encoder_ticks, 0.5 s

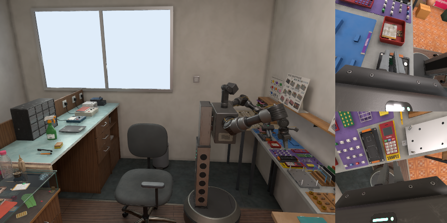R joints 135 43 -124 128 -67 10 -10, 476 -299 1014, 25 0 -97, 0 -100 -1, 13. L joints 99 47 -123 97 -17 35 -116, 550 181 896, -1 -81 -59, -100 1 -1, 11. Torso joints 663. Base. Camera -318 -1877 1754, -7 96 -29, 100 7 0
3589,2539,633,3499,1287,2164,1936,13,3174,2584,653,3146,1858,2445,731,11,663,0,0,2048

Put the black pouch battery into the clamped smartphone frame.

3590,2539,633,3498,1287,2166,1935,13,3207,2610,667,3191,1843,2219,928,51,662,0,0,2048
